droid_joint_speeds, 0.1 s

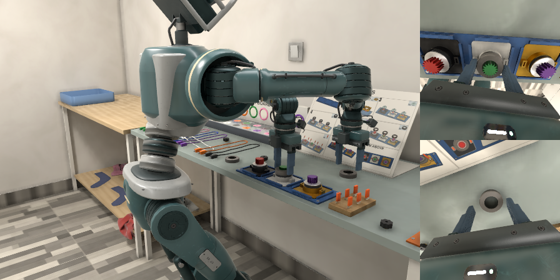R joints 91 31 -109 78 -85 72 -140, 539 -179 42, 0 0 -100, 11 -99 0, 69. L joints 81 -6 -98 93 -100 84 -79, 317 -120 48, 0 0 -100, 1 -100 0, 55. Torso joints 369. Base. Camera -372 -1037 456, 41 87 -26, 90 -43 -3

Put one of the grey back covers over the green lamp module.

[-0.05, 0.00, -0.02, -0.02, -0.03, -0.05, -0.01, 0.38, -0.01, -0.01, -0.01, -0.04, -0.01, -0.02, -0.02, 0.55, 0.000, 0.000, 0.000, 0.00]
